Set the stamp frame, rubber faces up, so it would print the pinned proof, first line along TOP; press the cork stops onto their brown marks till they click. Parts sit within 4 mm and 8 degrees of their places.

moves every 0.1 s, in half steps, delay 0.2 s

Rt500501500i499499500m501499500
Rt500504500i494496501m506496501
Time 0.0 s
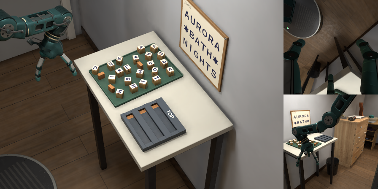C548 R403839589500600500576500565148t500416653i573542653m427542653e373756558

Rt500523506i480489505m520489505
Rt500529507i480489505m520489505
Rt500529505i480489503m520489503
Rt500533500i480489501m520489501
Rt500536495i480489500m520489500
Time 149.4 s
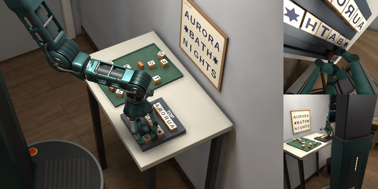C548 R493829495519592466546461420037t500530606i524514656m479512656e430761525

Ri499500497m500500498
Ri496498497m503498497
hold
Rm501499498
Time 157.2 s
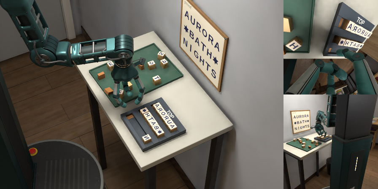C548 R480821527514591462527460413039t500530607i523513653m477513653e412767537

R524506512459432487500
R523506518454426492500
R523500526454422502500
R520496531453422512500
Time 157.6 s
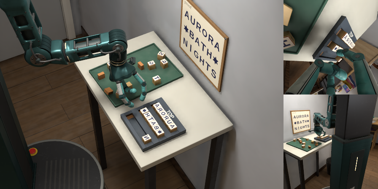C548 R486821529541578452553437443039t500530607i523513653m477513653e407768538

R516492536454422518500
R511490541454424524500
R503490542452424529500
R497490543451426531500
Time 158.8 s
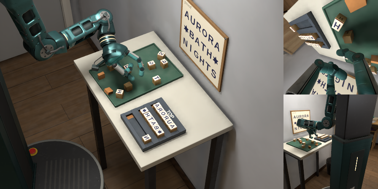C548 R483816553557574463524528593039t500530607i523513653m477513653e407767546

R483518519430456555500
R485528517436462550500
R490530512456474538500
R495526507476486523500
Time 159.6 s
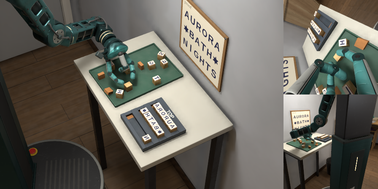C548 R478822557541566437464575555039t500530607i523513653m477513653e413764558

R500508498502500502500
R500516498
R500518498502500500500
R500518500
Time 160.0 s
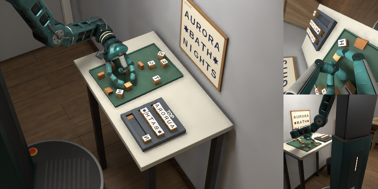C548 R478824557540567438463574556039t500530607i523513653m477513653e414764558

R498518500
R498516500
R500510500
R502506500
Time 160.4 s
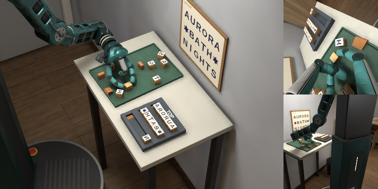C548 R478827557540567438464574557039t500530607i523513653m477513653e415763560

R500504500
hold
R500500500
hold
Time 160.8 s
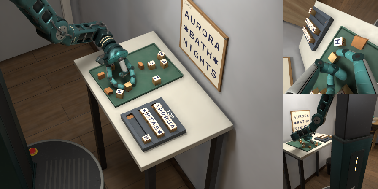C548 R478829557540567438464574557039t500530607i523513653m477513653e416763561

Ri491495500m509495500
Ri492495501m508495501
Ri491495501m509495501
Ri490494500m510494500
Ri489494498m511494498
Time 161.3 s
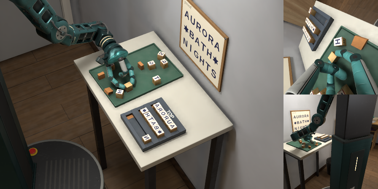C548 R478829557540567438464574557033t500529607i519511655m481511655e416763561

Ri487493497m513493497
hold
Ri488493495m512493495
hold
hold
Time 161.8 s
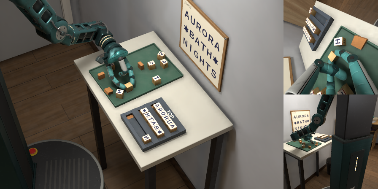C548 R478828557540567438464574557032t500530607i519511657m481511657e416763561

hold
R500492498
R500480498
R502468498
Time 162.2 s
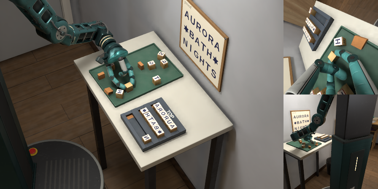C548 R478828557540567438464574557032t500530607i519511657m481511657e416763561

R502460500502500502500
R505460495514498510500
R510466490528496519500
R517480483546494532500
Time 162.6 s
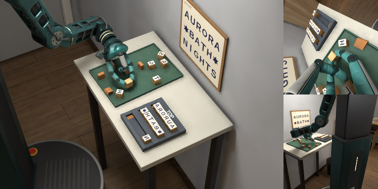C548 R478820557538572442461570560032t500529607i519511657m481511657e411766554

R523494480563492544500
R529502479572490550500
R531504480574490554500
R532506484573490556500
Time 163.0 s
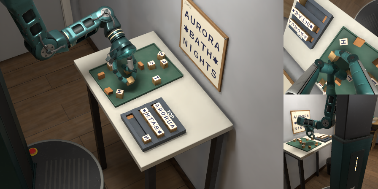C548 R482819554513597480442524578032t500530607i519511657m481511657e408767544

R530510487570488555500
R526512487564490550500
R520512488555492547500
R515516491545492539500
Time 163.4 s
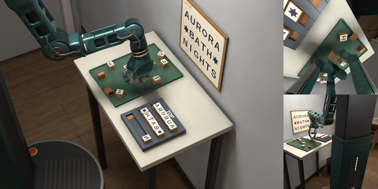C548 R487821552477594525439466571032t500529607i519511657m481511657e421765542

R511524494533494529500
R506532497519498517500
R500538500507500507500
R498536502
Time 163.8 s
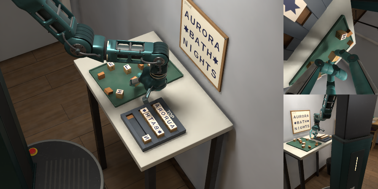C548 R489825551452573549450431553032t500530607i519511657m481511657e442755536

R498528500
R500518500
hold
hold
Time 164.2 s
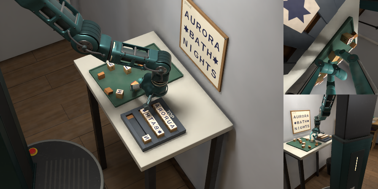C548 R489831551451571551451429551032t500530607i519511657m481511657e449751535

hold
R498500500
hold
hold
R500502500493500495500
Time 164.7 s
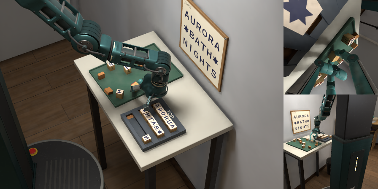C548 R489832551451571550451430552032t500530607i519511657m481511657e449751535

R502506498488500492500
R500506500491500494500
R500504500
hold
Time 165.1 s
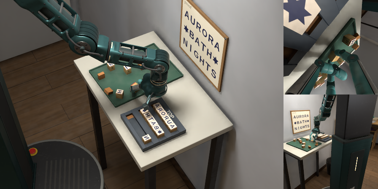C548 R489833551454576547448435555032t500530607i519511657m481511657e445754536

hold
hold
hold
Ri502501500m498501500
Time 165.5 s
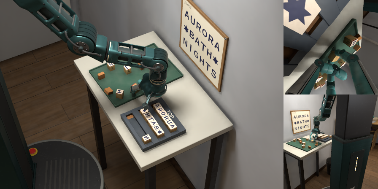C548 R489833551454576546448435556032t500529607i519511657m481511657e445754536

Ri504502500m496502500
Ri505503500m495503500
hold
Ri501501499m499501499
Ri500500498m500500498
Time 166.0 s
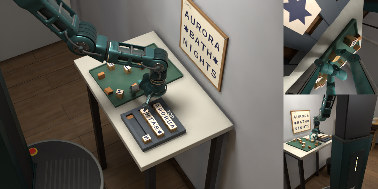C548 R489833551454576546448435556038t500530607i522513657m478513657e445754536

Ri500500497m500500497
Ri501500497m499500497
hold
hold
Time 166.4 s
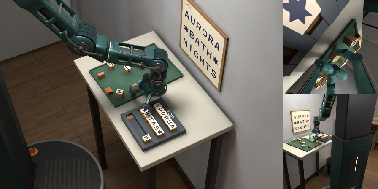C548 R489833551454576546448435556038t500530607i523513654m477513654e445754536

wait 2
R500490500
R500480500
R500470500498498498500
R498464502493498493500
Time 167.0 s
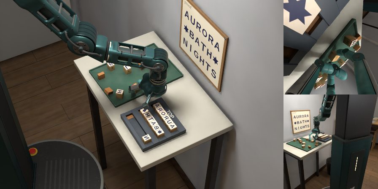C548 R489833551454576546448435556039t500529607i524514653m476514653e445754536

R495466505478498479500
R491474508466498467500
R488480512451498454500
R485486517439498442500
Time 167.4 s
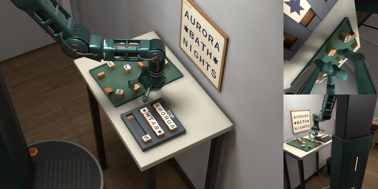C548 R490826551460583539443444560040t500530607i524514653m476514653e437759538

R483488517436498436500
R483490517436496434500
R483494517434496434500
R483498519436496434500
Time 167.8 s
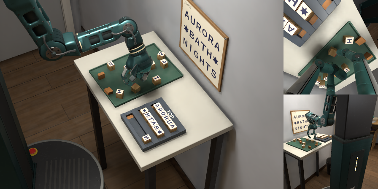C548 R487823553498600500430498571040t500530607i524514653m476514653e414766543

R485504519441494439500
R489506518448494446500
R492508514465496463500
R495510509482498481500
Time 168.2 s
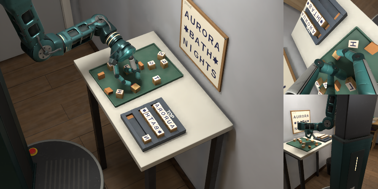C548 R485821555547575454446566552040t500530607i524514653m476514653e406767547

R498508502494498491500
hold
R500502498500500502500
R500500498
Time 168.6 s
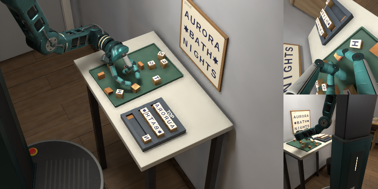C548 R484822557558561446456579542040t500530607i524514653m476514653e408767551

hold
hold
R500510500500506500500
R498518500500508500500
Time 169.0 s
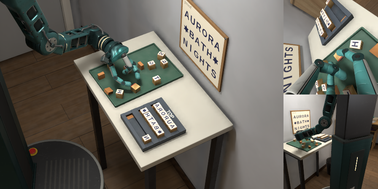C548 R484822557557562446455579542039t500529607i524514653m476514653e408767551

R500522502500506500500
R500522500
R500520500
R500520500
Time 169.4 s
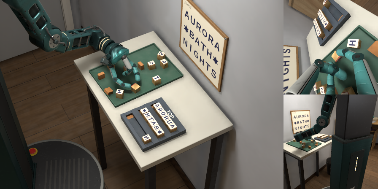C548 R484826557555561444457579544040t500530607i524514653m476514653e412765556

R500516500
R500510500
hold
hold
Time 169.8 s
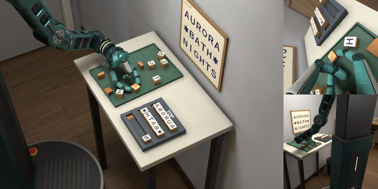C548 R484830556555561444457579544040t500530607i524514653m476514653e414764559

hold
Ri491495501m509495501
hold
Ri490494500m510494500
Ri488493497m512493497
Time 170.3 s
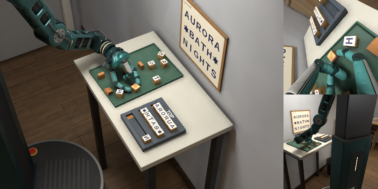C548 R484830556555562444457579544038t500530607i523513653m477513653e414764559

Ri486492496m514492496
Ri486492495
hold
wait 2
R500490500
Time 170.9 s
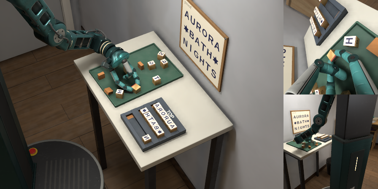C548 R484830557555562444457579544032t500530607i519511656m481511657e414764559

R500476500
R500462500
R500452498502502500500
R503450491510508496500
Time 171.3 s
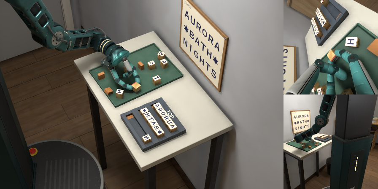C548 R484827557555562444457579544032t500530607i519511656m481511657e412765556

R507458483521516492500
R511472472540532483500
R516484463555546476500
R519492458560554469500
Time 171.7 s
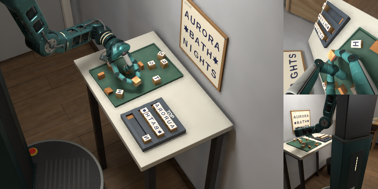C548 R485817554552566447464574557032t500530607i519511656m481511657e408767550

R521496456559558465500
R521496456557560464500
R521498456554562462500
R518502454552566460500
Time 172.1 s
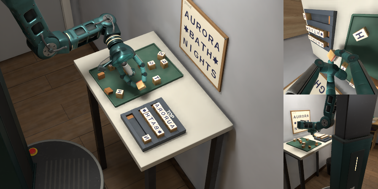C548 R489816545550576458509543590032t500530607i519511656m481511657e409767547

R518504452550568459500
R517504448545570458500
R515506445543572458500
R510508443540574461500
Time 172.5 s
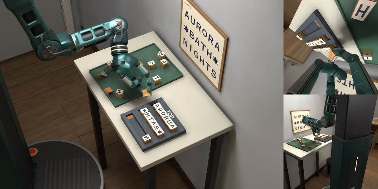C548 R493817535554576463559497580032t500529607i519511656m481511657e412767545

R506508442538576461500
R502508441538576461500
R500508441536576463500
R494510442535578466500
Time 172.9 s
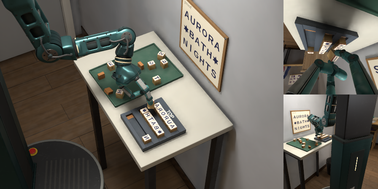C548 R495818523553572455585457531032t500530607i519511656m481511657e415766542

R490510443535578466500
R486508446535578467500
R483506452533574470500
R485504462528560477500
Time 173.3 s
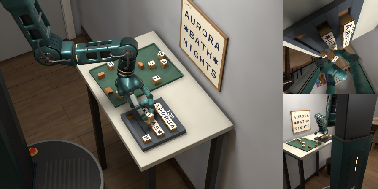C548 R493821508540573445566435462032t500530607i519511656m481511657e415766537

R487506474522546484500
R491512485512526490500
R497520494503510495500
R498522500
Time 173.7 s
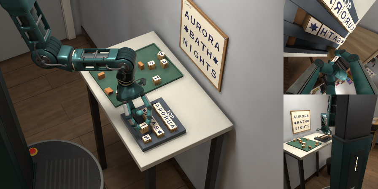C548 R490822502531577445539437433032t500530607i519511656m481511657e414766535

R500520500
R500512500
hold
hold
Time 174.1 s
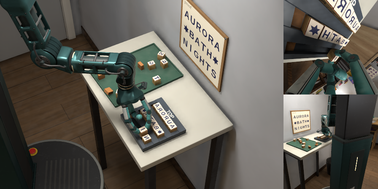C548 R490827502530577444537437432032t500530607i519511656m481511657e414767534

hold
R500502498505502503500
R501506496507502505500
R503510495505502503500
R501512496
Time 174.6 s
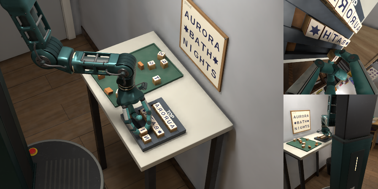C548 R490827502529579446537438431032t500529607i519511656m481511657e415766534

R502510498
R502508498
R502506498
hold
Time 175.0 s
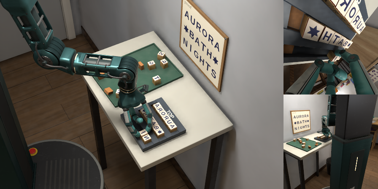C548 R490829501528580447537440430032t500530607i519511656m481511657e417766533

R502502498
R500504498
hold
hold
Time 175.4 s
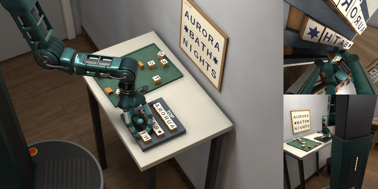C548 R490830501528580447537440430032t500530607i519511656m481511657e417766533

Ri502501500m498501500
Ri504502500m496502500
Ri505503500m495503500
Rm496503500
Ri501500500m499500500
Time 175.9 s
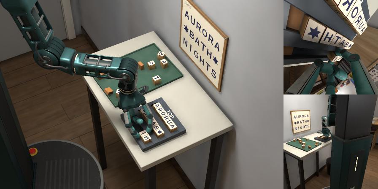C548 R490830501528580446537440430036t500530607i521512656m479512657e417766533

Ri500500498m500500498
Ri499500497m500500497
Ri500500497m499501497
Rm499501498
hold
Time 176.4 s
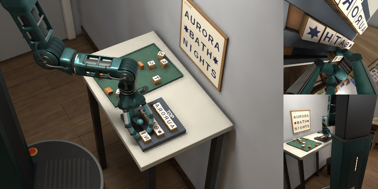C548 R490830501528580447537440430038t500530607i523513655m478513655e417766533

Rm500500499
hold
R500498500
R500490500
R500480502i501500499
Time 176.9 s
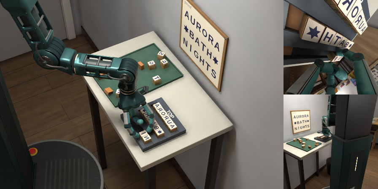C548 R490830501528580447537440430039t500530607i523513653m477513653e417766533

R503474516
R504474534502500502500
R508484568504502501500
R513492599504504501500
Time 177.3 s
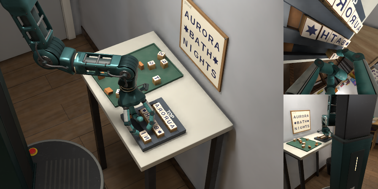C548 R491827502528580447537440429039t500530607i523513652m477513653e417766534

R515498621505502503500
R515500629505502503500
R517500629507502503500
R515500629507502503500
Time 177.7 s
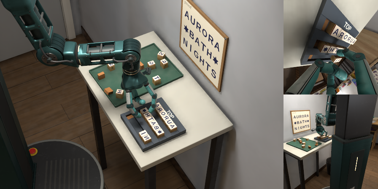C548 R493824525525582449537443427039t500530607i524514652m477513653e420765539

R515498631507502503500
R517498631506504501500
R517498631508504501500
R517500629509502503500
